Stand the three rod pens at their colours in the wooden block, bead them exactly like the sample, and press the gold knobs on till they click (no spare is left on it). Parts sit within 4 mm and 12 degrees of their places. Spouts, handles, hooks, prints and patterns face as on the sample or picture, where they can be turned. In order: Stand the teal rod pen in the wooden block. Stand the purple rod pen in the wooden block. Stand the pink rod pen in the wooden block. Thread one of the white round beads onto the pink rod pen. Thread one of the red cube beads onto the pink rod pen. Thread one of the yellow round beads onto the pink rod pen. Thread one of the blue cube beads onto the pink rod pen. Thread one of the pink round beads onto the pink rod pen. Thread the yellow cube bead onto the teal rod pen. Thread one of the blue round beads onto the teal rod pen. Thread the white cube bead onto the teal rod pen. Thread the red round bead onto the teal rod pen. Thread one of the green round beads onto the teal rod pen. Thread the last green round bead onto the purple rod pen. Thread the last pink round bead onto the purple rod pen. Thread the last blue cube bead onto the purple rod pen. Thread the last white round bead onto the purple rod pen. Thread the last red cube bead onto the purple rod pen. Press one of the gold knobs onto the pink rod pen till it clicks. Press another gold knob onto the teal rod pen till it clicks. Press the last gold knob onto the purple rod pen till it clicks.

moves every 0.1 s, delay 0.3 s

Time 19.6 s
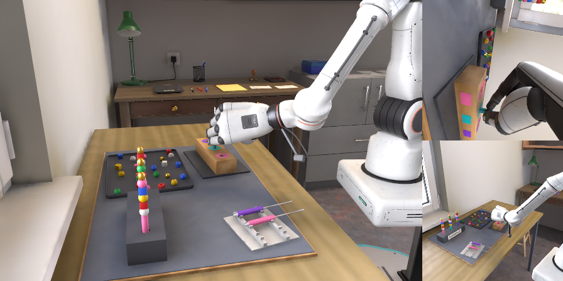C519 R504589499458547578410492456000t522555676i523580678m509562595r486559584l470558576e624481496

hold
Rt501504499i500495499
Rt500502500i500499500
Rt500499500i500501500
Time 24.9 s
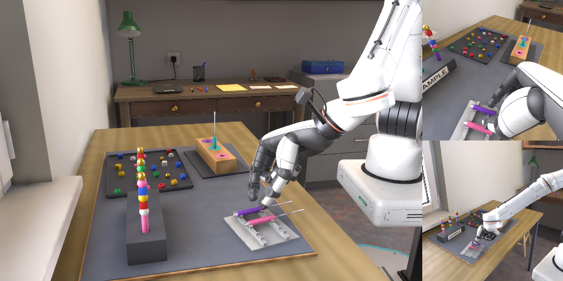C519 R525593423461588473459510591007t521546677i522587678m509562605r486557594l469555584e621483484

R495507505
R496507504
R498507503
R500508501
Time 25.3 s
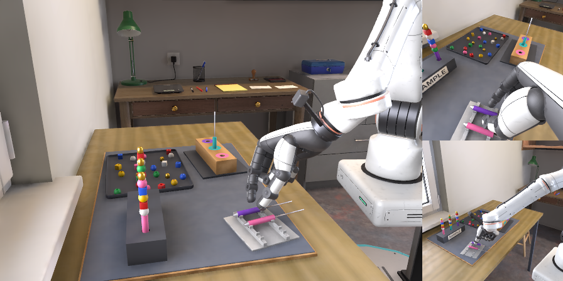C519 R524594424461588473459510591007t521546677i522587678m509562605r486557594l469555584e620483483

R500507500
R500505500
R501502501
hold
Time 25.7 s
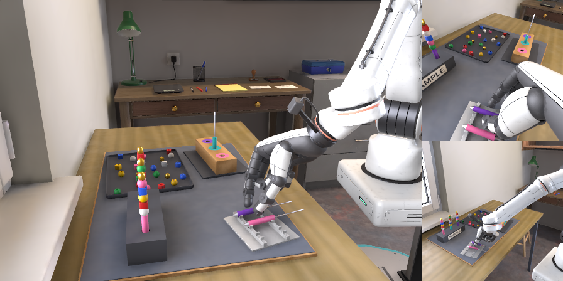C519 R522598425461588473459510591007t521546677i522587678m509562605r486557594l469555584e619484482

hold
R500500501
hold
hold
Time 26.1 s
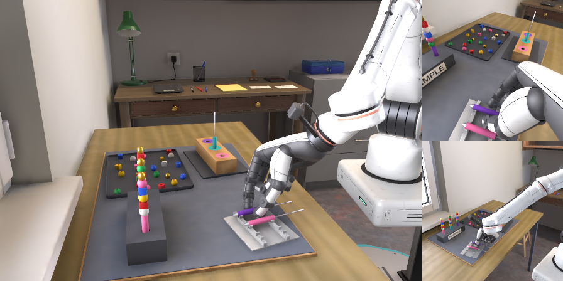C519 R523599425461588473459510591007t521546677i522587678m509562605r486557594l469555584e618484481

Rt500504500i500496500
Rt500506500i501494500
Ri501494500
Rt500505500i501494500
Rt500501500i500498500
